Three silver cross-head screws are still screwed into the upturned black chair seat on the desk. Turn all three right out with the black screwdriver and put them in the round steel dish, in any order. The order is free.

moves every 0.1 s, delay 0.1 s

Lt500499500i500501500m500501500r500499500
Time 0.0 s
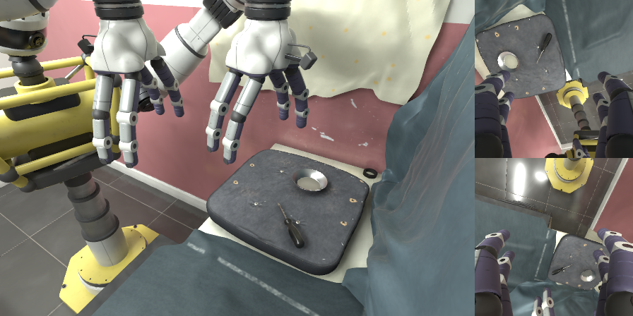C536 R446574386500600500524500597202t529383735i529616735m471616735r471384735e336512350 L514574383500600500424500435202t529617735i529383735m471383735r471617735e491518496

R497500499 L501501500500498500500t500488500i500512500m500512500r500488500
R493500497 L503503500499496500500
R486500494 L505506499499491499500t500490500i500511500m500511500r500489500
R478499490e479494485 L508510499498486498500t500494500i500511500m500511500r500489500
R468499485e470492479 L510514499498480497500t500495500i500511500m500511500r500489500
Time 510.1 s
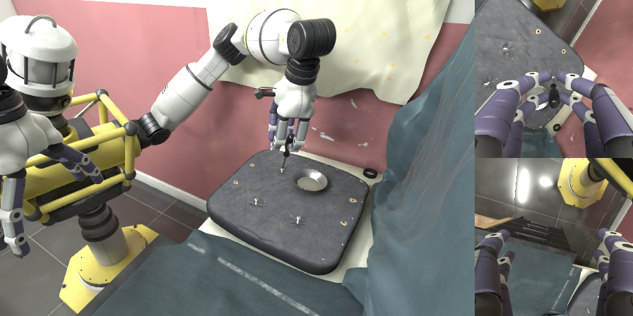C536 R389613361500600500524500597202t529383735i529616735m471616735r471384735e312584291 L537611433493597525497475597012t529519735i529482735m471478735r471524735e496554518

hold
hold
hold
hold
L501501503500510504500
L501498505499523507500e505505502
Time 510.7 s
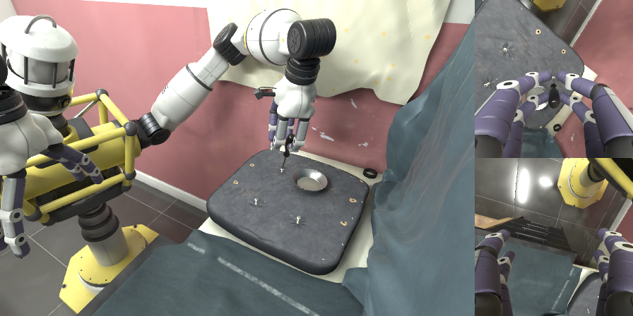C536 R389613361500600500524500597202t529383735i529616735m471616735r471384735e312584291 L537611434493596525504475597012t529519735i529482735m471478735r471524735e496555518

L503497507498532509500e500500503
L503497509498539510500e496496502
L505498509499542510500e495495502
L507499508499542510500e496495500
L507498507499542511500e496496500
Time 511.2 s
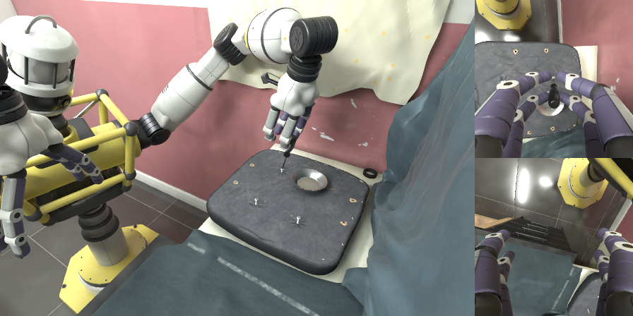C536 R389613361500600500524500597202t529383735i529616735m471616735r471384735e312584291 L540610438493596527570486570012t529519735i529482735m471478735r471524735e495554519

L508499506498543511500e497497499
L510500504498544510500e499499500
L510499502498544510500e500500498
L511500501498544510500e501500497
L511501499499544510500e502502496
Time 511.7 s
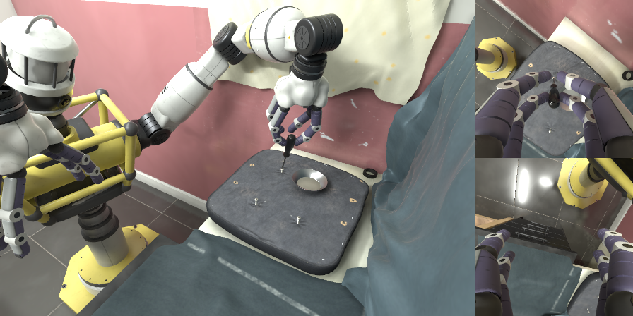C536 R389613361500600500524500597202t529383735i529616735m471616735r471384735e312584291 L544609440495596528600505503012t529519735i529482735m471478735r471524735e495554519

L510501497498544510500e504503496
L510501495498544510500m500548474e505504496
L509502494498545511500e505505496
L508504492498545511500e506506495
L507503491498545511500e505506495
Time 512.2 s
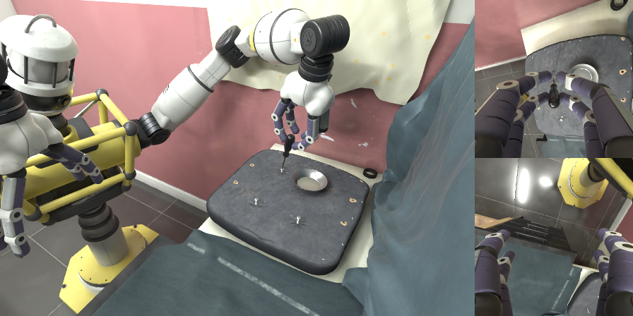C536 R389613361500600500524500597202t529383735i529616735m471616735r471384735e311583291 L550610438497596527565522428012t529519735i529482735m471478735r471524735e498556517

L504502490497547511500e506507496
L502503489497547511500e506507497
L501503489498546511500e505506497
L498503489498548512500e505505496
L496503490497546512500e504504497
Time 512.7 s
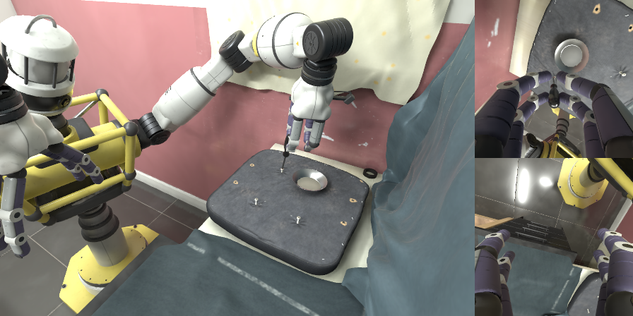C536 R389613361500600500524500597202t529383735i529616735m471616735r471384735e312583291 L551612432499597524469523408012t529519735i529482735m471478735r471524735e502561513

L495503491497546512500e503504498
L493502491498547512500e503504498
L490501493498547512500e502502499
L489501495498546512500e500500500
L489500497497547512500e499499502
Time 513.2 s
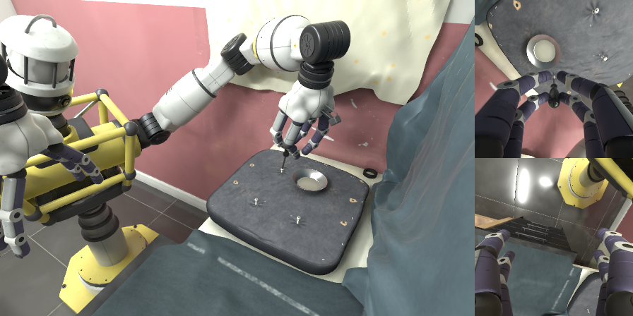C536 R389613361500600500524500597202t529383735i529616735m471616735r471384735e312584291 L547613427497597522405504468012t529519735i529482735m471478735r471524735e503562513

L489500498498547512500e499499502
L489499501498547512500e498497502
L489498503498547513500e496495503
L490498504498544512500e495494503
L492499504499536510500e496496503
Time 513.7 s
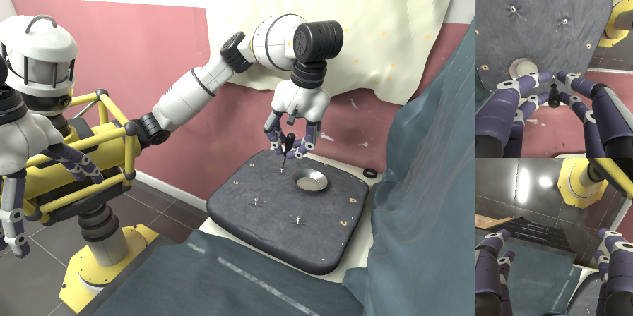C536 R390613361500600500524500597202t529383735i529616735m471616735r471384735e312584291 L541612428494597522418483554012t529519735i529482735m471478735r471524735e502560515

L495500504499522506500e498498503
L500503501500499500500e501501501
L505505498501477494500e503503498
L509506495502460490500e498497495
L512506496503450488500e492491493
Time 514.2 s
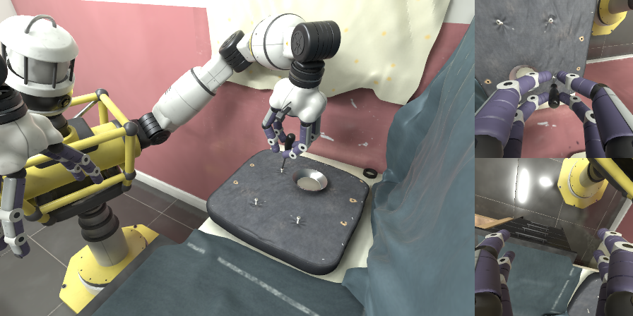C536 R389613361500600500524500597202t529383735i529616735m471616735r471384735e311584291 L541613428494597522411485544012t529519735i529482735m471478735r471524735e501559514

L513505498502446487500e489488495
L513504500502448486500e489488497
L513503503501449486500e488488500
L513503505501450486500e488488501
L511502508501451486500e494494504
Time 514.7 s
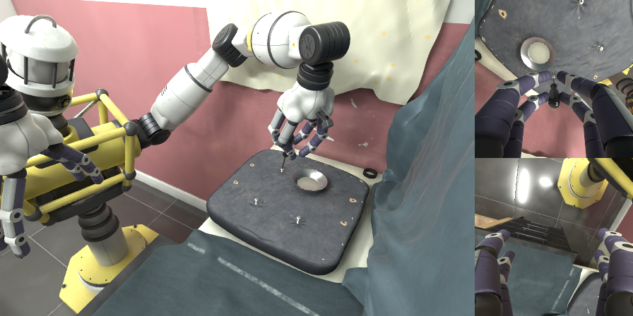C536 R389613361500600500524500597202t529383735i529616735m471616735r471384735e312584291 L547613428496597523409506459012t529519735i529482735m471478735r471524735e496554510

L510502509502451486500e499499507
L508501511502452487500e501501508
L506501511502453487500e502502509
L504501512502454487500e502502510
L502501512502454487500e501501509
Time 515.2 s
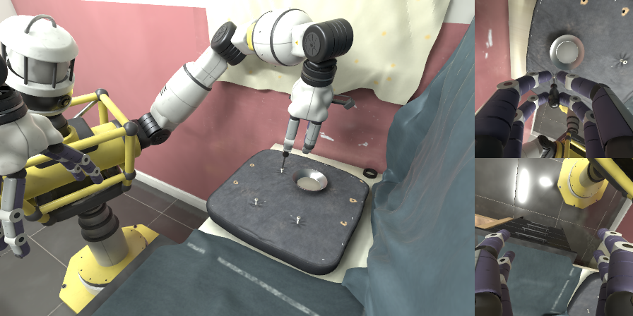C536 R389613361500600500524500597202t529383735i529616735m471616735r471384735e312584291 L551612432498597524479524405012t529519735i529482735m471478735r471524735e494552512

L500501512502455488500e500501509
L498501511503454488500e500500508
L496501511503453488500e500500508
L494501510503454488500e500500508
L492501508503455488500e500501507
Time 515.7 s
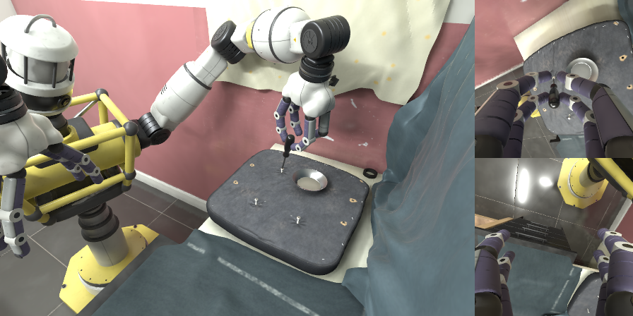C536 R389613361500600500524500597202t529383735i529616735m471616735r471384735e311583291 L550610438498596526563522426012t529519735i529482735m471478735r471524735e494552516

L491502506503455488500e500500506
L490502505503455489500e499500504
L490502504503455489500e499500503
L490503502503456490500e500500502
L490503500503455489500e500499500
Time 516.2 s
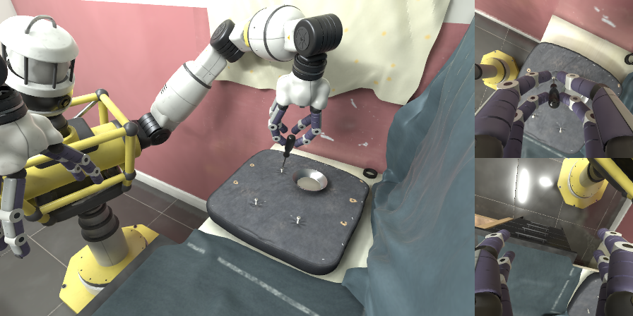C536 R389613361500600500524500597202t529383735i529616735m471616735r471384735e312584291 L544609440496596527600502508012t529519735i529482735m471478735r471524735e493551519

L490504498503456489500e500499499
L491504496503456490500e500500498
L492505495503456490500e500500497
L493505493503455490500e500500495
L494506492502456490500e501501496
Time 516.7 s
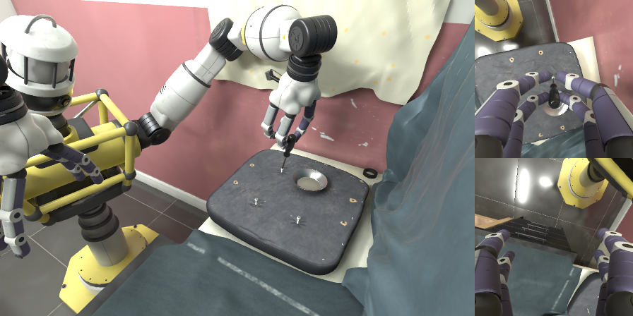C536 R389613361500600500524500597202t529383735i529616735m471616735r471384735e312584291 L539610438494596527566484573012t529519735i529482735m471478735r471524735e492550519

L496506491502456490500e502501496
L497506492502461491500e508507497
L499506493502468493500e516515499
L500505496501479496500e515515500
Le508509501
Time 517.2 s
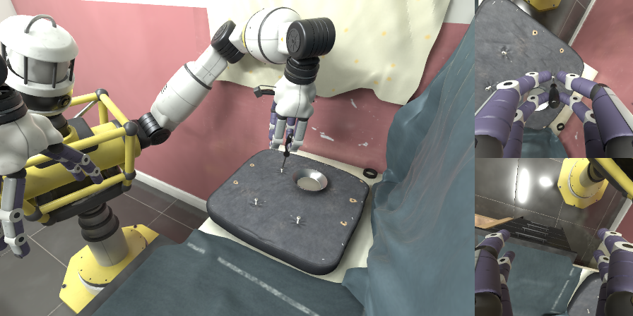C536 R390613361500600500524500597202t529383735i529616735m471616735r471384735e311584291 L537611433493597525498475597012t529519735i529482735m471478735r471524735e495553518

hold
hold
hold
L501504500
hold
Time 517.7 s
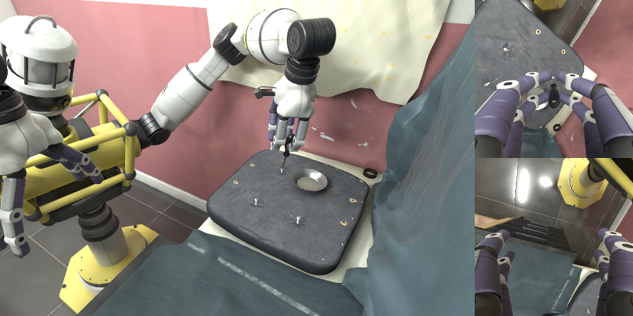C536 R389613361500600500524500597202t529383735i529616735m471616735r471384735e312584291 L537611433493597525498475597012t529519735i529482735m471478735r471524735e496554518

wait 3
Lm500548475
hold
hold
L501501503500510503500
L501498506499523506500e505504503
L503497508498532509500e500500503
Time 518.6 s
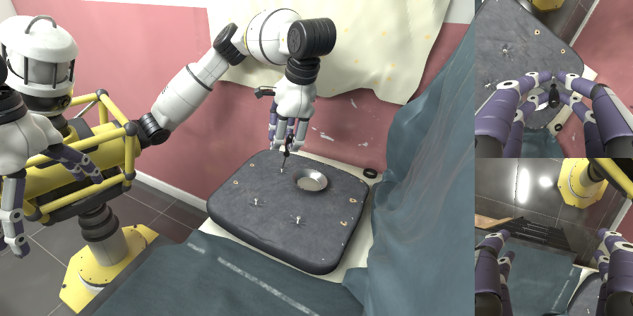C536 R389613361500600500524500597202t529383735i529616735m471616735r471384735e312584291 L537611434493596525504475597012t529519735i529482735m471478735r471524735e496555518

L503497509498538511500e496496502
L505498509499542511500e495495501
L506498508499542510500e496495500
L507498507498542510500e496495500
L509499505498542510500e497497499
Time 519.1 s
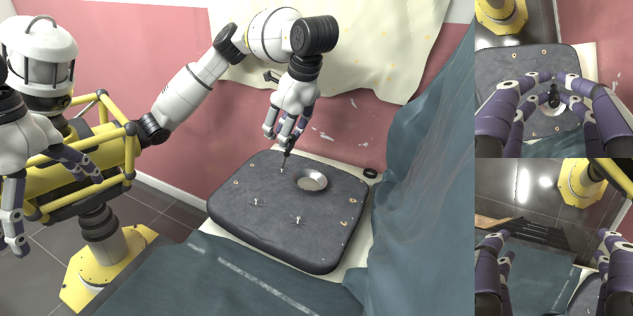C536 R389613361500600500524500597202t529383735i529616735m471616735r471384735e312584291 L539609439493596527571486569012t529519735i529482735m471478735r471524735e495554520

L510499504499543510500e499499498
L510500502499544510500m500548474e500500498
L510500500498543510500e501501497
L510501499498543510500e502502497
L511502497498544510500e504503497
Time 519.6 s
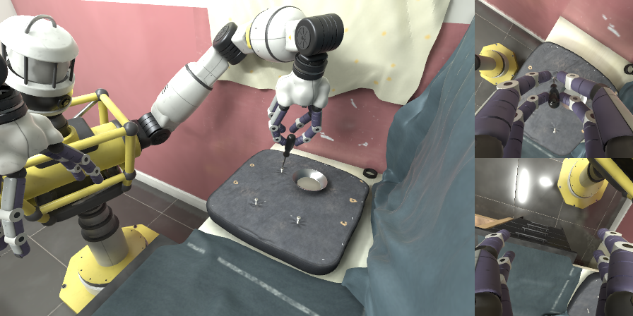C536 R389613361500600500524500597202t529383735i529616735m471616735r471384735e312584291 L545609440495596528600507495012t529519735i529482735m471478735r471524735e495554519

L510501496498545510500e505504496
L509502494498545510500e505505496
L508503492498545511500e506506495
L506503491498546511500e506506495
L504502490498547511500e506506496
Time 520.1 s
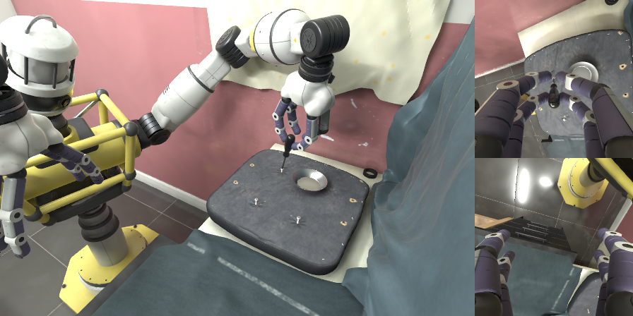C536 R390613361500600500524500597202t529383735i529616735m471616735r471384735e312584291 L550610438498596527558523422012t529519735i529482735m471478735r471524735e498557516

L503503489498547511500e506507496
L501503489498547512500e506507495
L498504489497547512500e505506496
L496503489497546512500e503504498
L494502491498546511500e503503498
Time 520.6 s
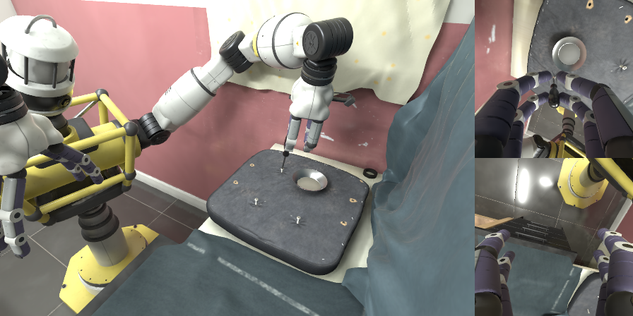C536 R390613361500600500524500597202t529383735i529616735m471616735r471384735e312584291 L551612432499597524469523408012t529519735i529482735m471478735r471524735e502561513

L492501491498548512500e503503498
L491502493498547512500e502502499
L490501494498547512500e501501500
L489500497498546512500e499500501
L489500499498546513500e498498502
